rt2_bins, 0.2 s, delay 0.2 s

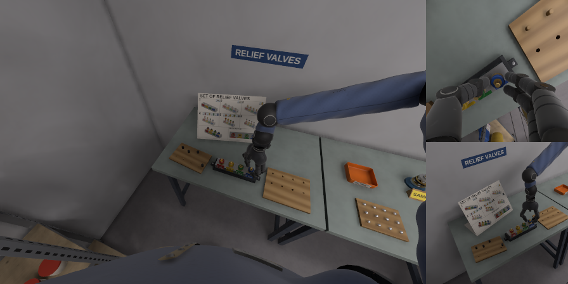R 589 -147 82, 1 0 -100, -79 -61 0, 29, tips 0 -26 176, 15 25 178, -15 25 178. Base. Camera 134 3 823, 63 8 -77, 12 -99 0

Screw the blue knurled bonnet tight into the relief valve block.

0 127 128 128 128 128 202 207 128 128 128 128 128 128 128 128 128 128 128 128
